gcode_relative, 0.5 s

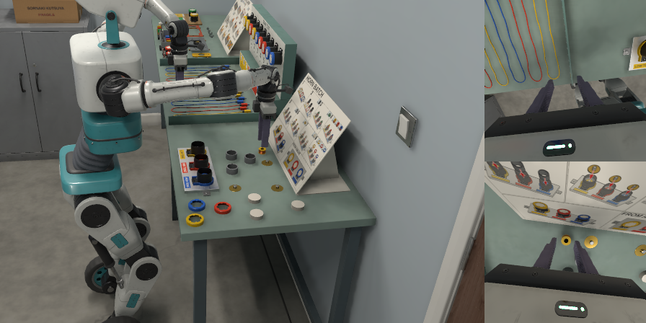R 571 -129 51, 0 0 -100, -14 -99 0, 45. L 330 194 131, 0 0 -100, -13 -99 0, 60. Base. Camera -80 -1683 937, 30 81 -50, 95 -32 5

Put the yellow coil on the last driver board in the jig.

T1 G91 G1 X-1.3 Y-0.7 Z-21.8
